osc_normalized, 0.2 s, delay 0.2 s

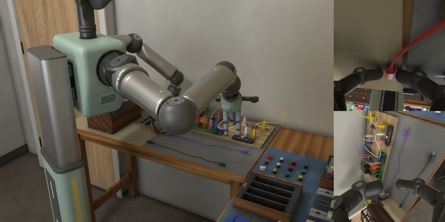R 477 -349 283, 55 44 -71, -48 -52 -70, 16, tips 0 -18 129, 23 102 130, 0 16 131, -23 102 129. L 435 155 -2, -54 -7 -84, 24 -97 -7, 16, tips 0 18 129, 23 -104 128, 0 -16 130, -23 -103 129. Base. Camera -449 -1267 849, 51 76 -40, 82 -56 -3

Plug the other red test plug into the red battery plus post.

[0.000, 0.000, 0.000, 0.000, 0.000, 0.000, 0.75, 0.000, 0.000, 0.000, 0.000, 0.000, 0.000, 0.000, 0.000, 0.000, 0.000, 0.000, 0.000, 0.000, 0.000, -0.006, 0.000, 0.000, 0.000, 0.93, 0.000, 0.000, 0.000, 0.000, 0.000, 0.000, 0.000, 0.014, 0.000, 0.000, 0.000, 0.000, 0.000, 0.000, 0.000]
